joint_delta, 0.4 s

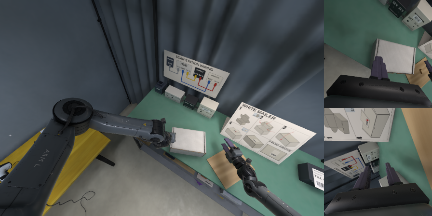R joints 27 50 -83 66 32 6 -12, 568 -371 113, 89 27 -36, -38 2 -93, 44. L joints 84 16 -119 96 -41 -35 -16, 519 11 214, 48 -18 -86, -1 -98 20, 0. Torso joints 671. Base. Camera 230 12 942, 55 9 -83, 17 -99 0

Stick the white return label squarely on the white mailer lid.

R500501500500500501500500 L500499500499499500501500 B481410473
